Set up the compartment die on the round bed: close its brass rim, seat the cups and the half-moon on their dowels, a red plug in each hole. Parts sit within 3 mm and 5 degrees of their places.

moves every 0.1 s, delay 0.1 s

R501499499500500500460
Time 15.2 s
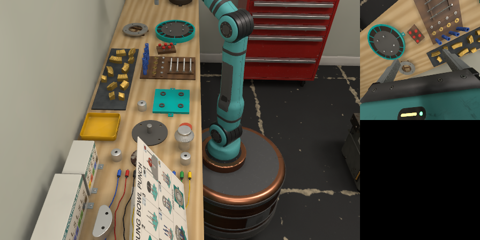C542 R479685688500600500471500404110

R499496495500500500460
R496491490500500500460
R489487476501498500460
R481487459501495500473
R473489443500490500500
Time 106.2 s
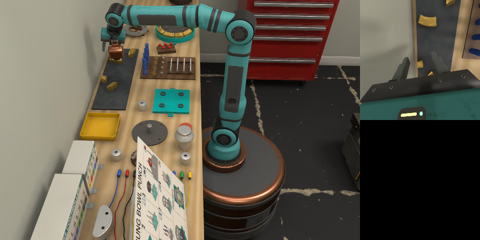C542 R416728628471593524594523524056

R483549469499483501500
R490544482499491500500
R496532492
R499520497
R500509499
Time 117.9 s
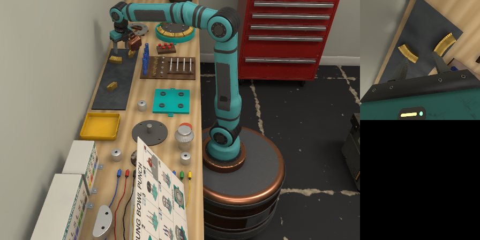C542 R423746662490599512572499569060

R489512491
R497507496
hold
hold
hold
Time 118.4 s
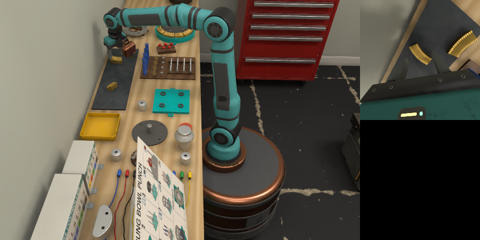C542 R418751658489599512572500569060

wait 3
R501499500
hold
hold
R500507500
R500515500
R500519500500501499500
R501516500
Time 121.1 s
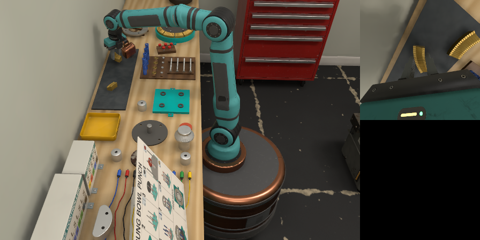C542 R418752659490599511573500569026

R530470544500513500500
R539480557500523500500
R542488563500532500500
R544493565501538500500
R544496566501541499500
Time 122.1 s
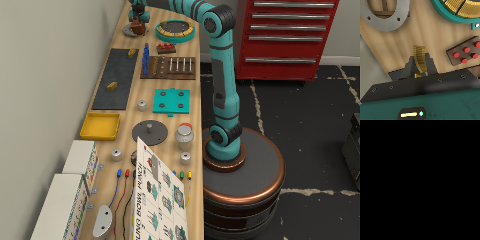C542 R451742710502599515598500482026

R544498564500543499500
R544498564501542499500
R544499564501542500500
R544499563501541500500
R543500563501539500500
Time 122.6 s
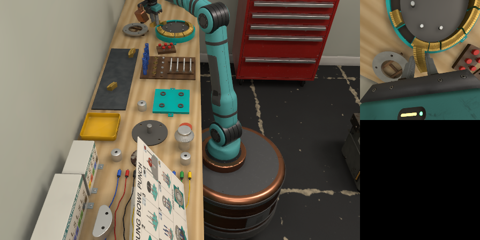C542 R469742738511599510568500426026

R542501562501532499500
R540504559501524499500
R533506549501515500500
R525507537500508500500
R516507523
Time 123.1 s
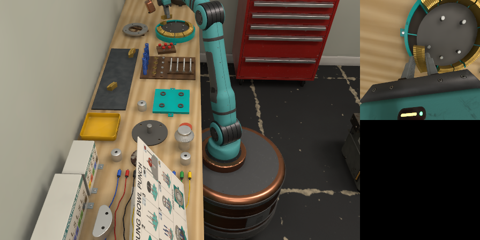C542 R486744764514599505534500406026

R509507513
R504504505
hold
hold
hold
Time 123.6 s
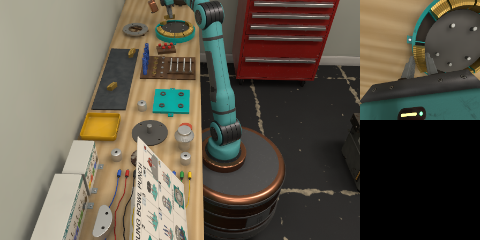C542 R489747769515599505532500405026

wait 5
R502503498501502500500
R503509498501503500500
R503513498
R502513499
R501512499
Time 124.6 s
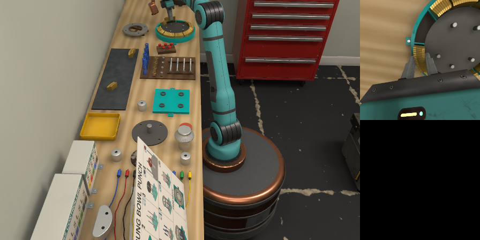C542 R490751769515599505530500405026

R501510499
R501506499
hold
hold
hold
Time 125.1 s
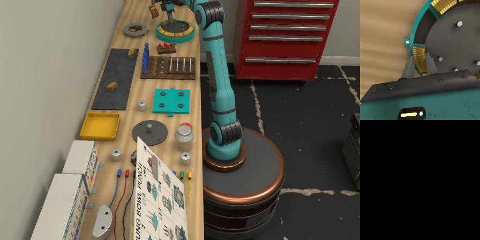C542 R490755769515599505530501405026

R500500498500500500512
hold
R501499499
hold
hold
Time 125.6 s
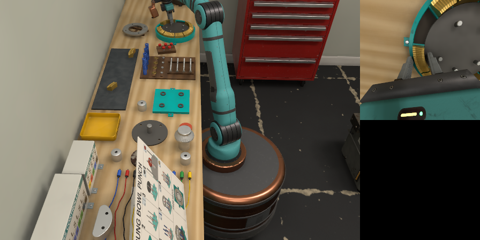C542 R490755769515599505530500405038

hold
R500491499
R500483498
R497476492
R492475484500499501500
R482478468500494501500
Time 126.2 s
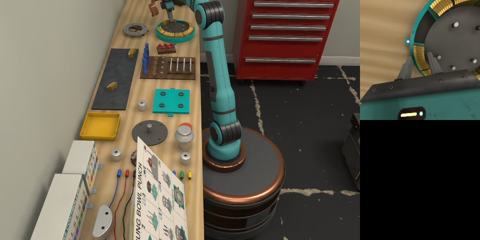C542 R490751768515599505530500405038

R472484452499489502503
R464489439499481503500
R460494434498476504500
R460496432497472505500
R459498431496470505500
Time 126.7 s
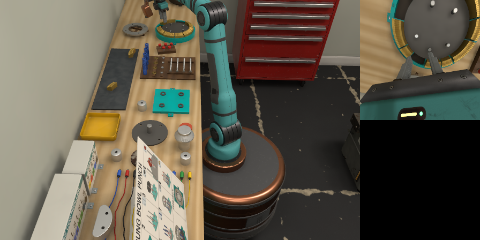C542 R478744748511599507548501412041

R459499430495469505500
R459499430494469505500
R459499430495469504500
R460499431495469503500
R460499431497469502500
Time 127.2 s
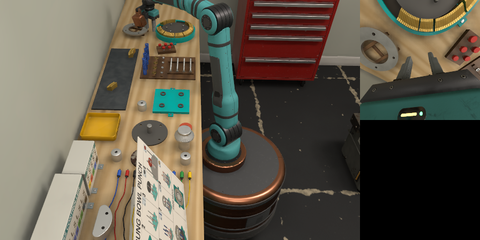C542 R460744718502600503582500443041

R460501431498471501500
R461504433499475501500
R464507437499480500500
R471511448499487500500
R478513461499493500500
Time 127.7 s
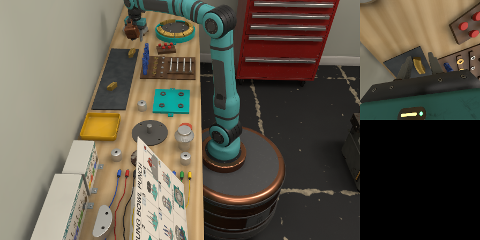C542 R443746689500600501598500481041

R486513476
R493512487
R498507495
hold
R500500499
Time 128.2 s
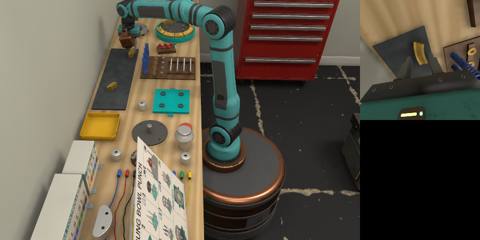C542 R437751678501600500599499487041

hold
hold
R500506499500499501500
R500513499
R501517499
R501515499
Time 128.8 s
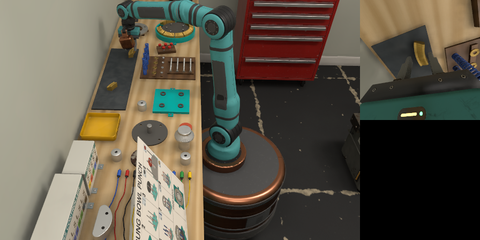C542 R436754678500600500599500488041

R501508500
hold
hold
R501499499500500500460
hold
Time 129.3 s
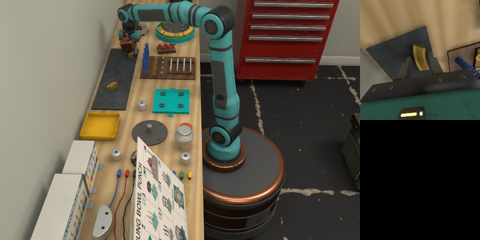C542 R436758678500600500599500488041

hold
hold
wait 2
R500492499
R502483500
R508470508501503500500
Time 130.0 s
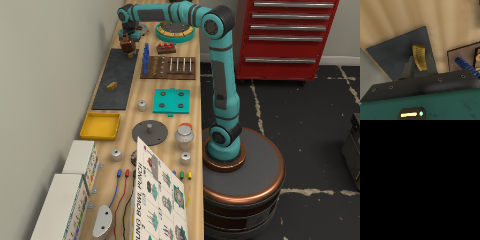C542 R436758678500600500599500488026

R516461518501507500500
R528461534500515500500
R537470545500524500500
R543480553500532500500
R545488556500537500500
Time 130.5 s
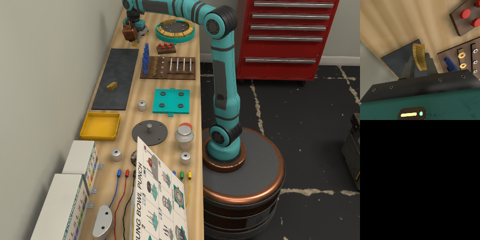C542 R444744688500600500596500472026

R546493556500539500500
R546496557501540500500
R547497556501540500500
R547498556501541500500
R547499556500541500500
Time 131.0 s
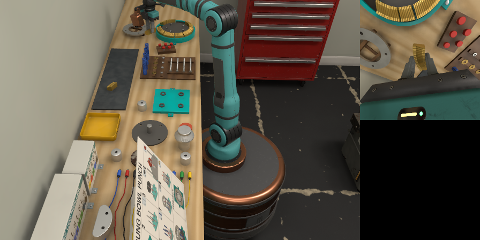C542 R464742714499600500565500424026

R546499557500540499500
R546499557500540499500
R546498557501540499500
R547499557501540500500
R547500556501538500500
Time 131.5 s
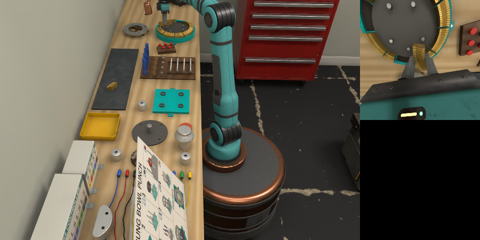C542 R484742739499600499509499400026

R545502555501531500500
R542504551501523499500
R535506542501513499500
R527507532500507500500
R517507520
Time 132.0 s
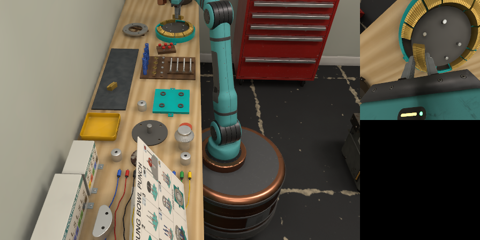C542 R502744763499600500466500406026

R509507511
R504504504
hold
hold
hold
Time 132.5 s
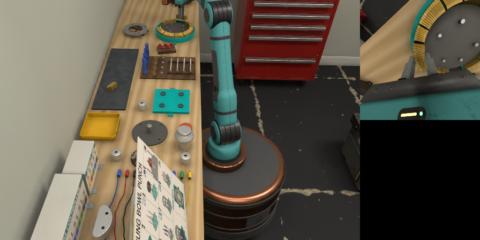C542 R506747768499600500464500407026

R500503499501500499500
R500509499
R499513498
R500513498
R500512499
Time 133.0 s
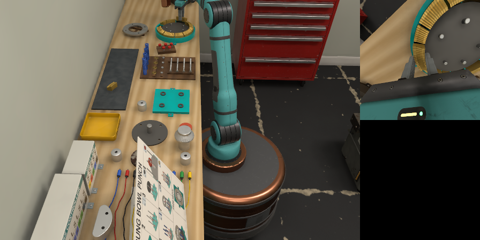C542 R506751768500600501464501407026

R501510499
R501507499
hold
hold
R500500499500500500512
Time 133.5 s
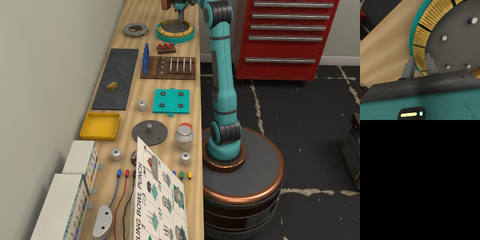C542 R506755768500600501464501407026

hold
hold
hold
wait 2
R501491499
R501481498
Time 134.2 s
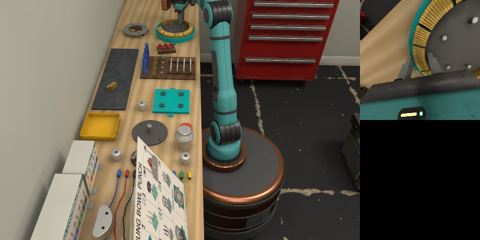C542 R506755768500600501464501407038

R500464496500499500500
R497450492
R491442481500497500500
R484442468500495500503
R477451453500492500500
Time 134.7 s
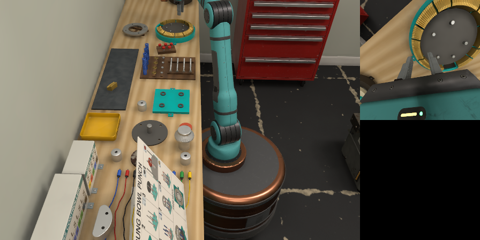C542 R504737765500600500466501406039

R472462443500489500500
R468476436500486501500
R466486433500484501500
R466493431500483502500
R465497431500482502500
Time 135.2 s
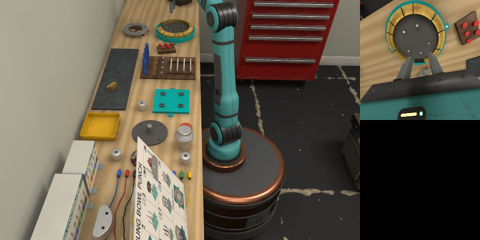C542 R491725739500600501485501401041

R465498431500482502500
R465499431499482502500
R465499431499482502500
R465499431499482502500
R465499431499482502500
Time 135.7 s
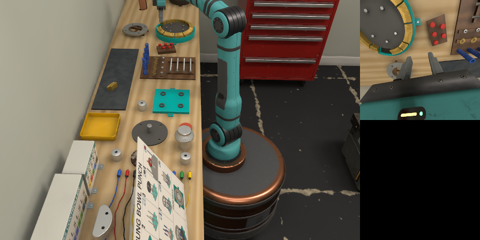C542 R476724709497600501512501401041

R465499431499482502500
R465499431499481503500
R465499431499481503500
R465499430498481502500
R464499430498482502500
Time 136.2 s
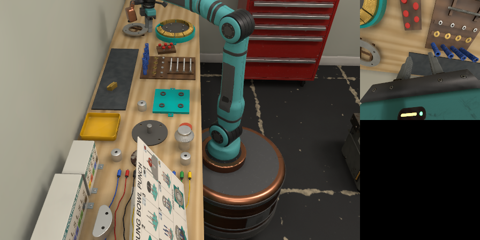C542 R461724679495600499540501408041

R464499431499482501500
R465499431499482501500
R465500431499482501500
R465499431499482501500
R465499431499482501500
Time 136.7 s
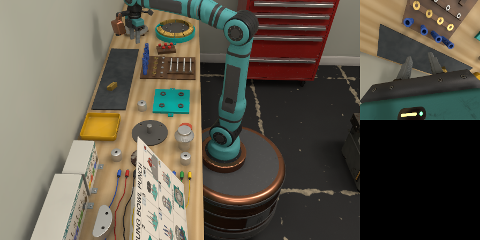C542 R445724649495600496563501423041

R465500431499482500500
R465503431499482500500
R465508432499483500500
R467518435499486501500
R469529439499488501500
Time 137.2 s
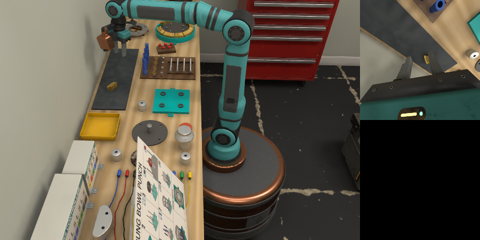C542 R430726619496600495582500442041

R474541449499491500500
R480549461499494500500
R487548476
R494541487499498501500
R498528495
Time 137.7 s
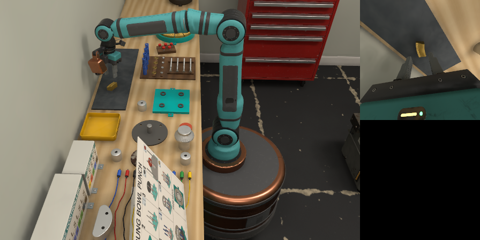C542 R421745600497600494587500451041

R500518499
R500509500
hold
hold
hold
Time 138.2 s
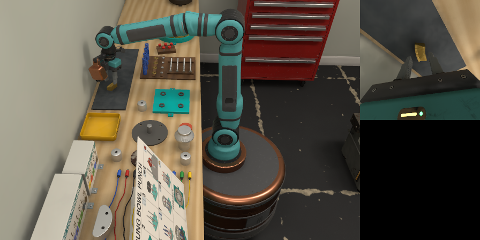C542 R421751599496600494588500452041

hold
hold
R501499501
hold
hold
R501499501
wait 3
R502506499496503502500
R503514499493506504500
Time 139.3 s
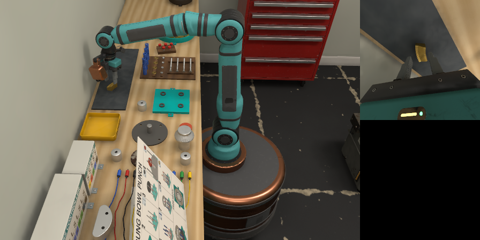C542 R420751600496600493588500452041

R503517499493506504500
R502516499496503503500
R501509499
hold
R501500500
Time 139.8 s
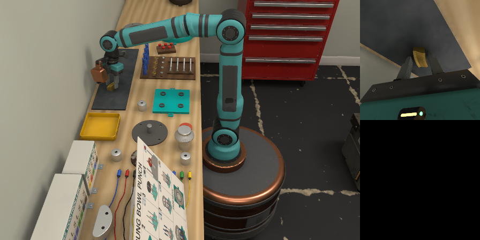C542 R421758599492599487585500447041

hold
R501499500500500500460
hold
hold
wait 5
R501491500
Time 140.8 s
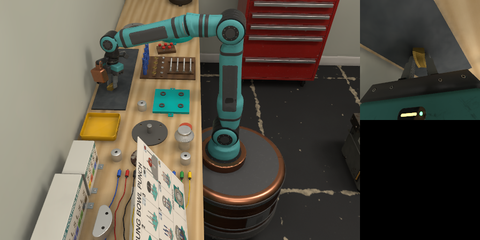C542 R421758599492599487585500447026

R501481501
R502462504
R505447510
R509438523500499500500
R514439537500498500500
